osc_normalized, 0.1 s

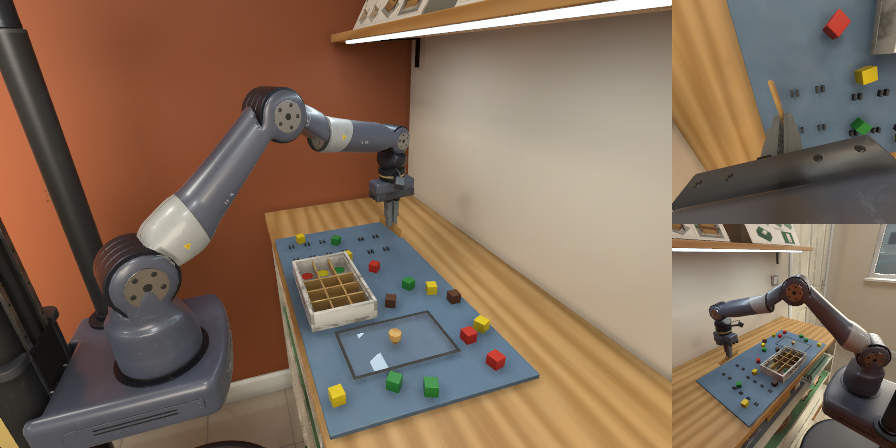R 626 248 85, 0 0 -100, -99 -12 0, 4. Base. Camera 250 -600 509, 23 88 -42, 96 -27 -5

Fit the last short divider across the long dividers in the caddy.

[-0.063, -0.033, 0.023, 0.008, -0.002, 0.109, 1.00, 0.000, 0.000, 0.000]
